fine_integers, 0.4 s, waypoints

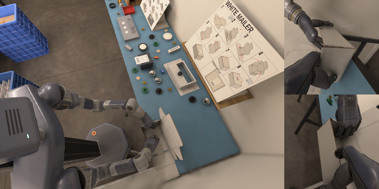R 442 -203 819, 11 -16 -98, 71 71 -3, 96, tips 15 -8 123, 21 98 126, 4 107 125, -13 107 122, -28 104 102. L 526 -72 838, 62 -16 -77, 16 99 -7, 3, tips 18 -38 123, 25 -56 124, 5 -56 123, -12 -57 122, -27 -58 109. Base. Camera 399 -208 1824, 13 36 -93, 92 -40 -2
44170,-20250,81913,11372,27484,-1529,9565,1518,-802,12300,2075,9830,12593,400,10695,12474,-1251,10671,12162,-2796,10441,10219,52619,-7234,83763,1612,24431,-1579,330,1769,-3781,12258,2508,-5592,12411,468,-5629,12329,-1241,-5661,12151,-2738,-5766,10940,0,0,0

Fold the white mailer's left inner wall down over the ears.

43786,-20056,80689,11182,27870,-2248,9600,1501,-1194,12302,2675,9530,12693,399,10674,12477,-1256,10665,12164,-2816,10434,10224,52776,-7103,82036,1591,24450,-1574,13,1563,-4466,12061,2010,-5372,12307,446,-5382,12130,-1233,-5498,12062,-2638,-5666,10940,-9,-1,1
